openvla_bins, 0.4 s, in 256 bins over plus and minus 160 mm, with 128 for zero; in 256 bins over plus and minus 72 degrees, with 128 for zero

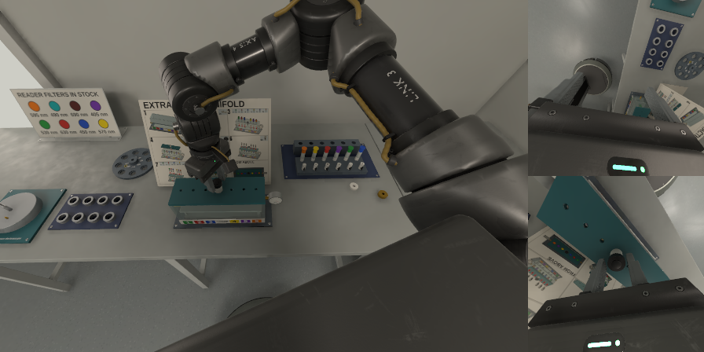R -133 17 566, 0 61 79, -50 68 -54, 36. L -525 56 263, 1 62 79, 3 -78 62, 110. Base. Head -21 52. Camera 622, 0 -62 -79

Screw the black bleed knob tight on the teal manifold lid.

128 128 128 128 77 63 84 128 128 128 128 128 128 255 128 128 128 128 128
